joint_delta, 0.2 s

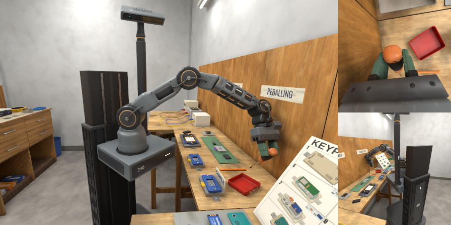R joints -37 49 69 -34 59 -84, 590 283 135, 38 -32 -87, -67 -75 -1, 33. Torso joints 487. Base. Camera 678 -438 434, -64 73 -22, 75 66 1

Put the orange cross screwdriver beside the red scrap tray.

R519528489491477496496 B500500500
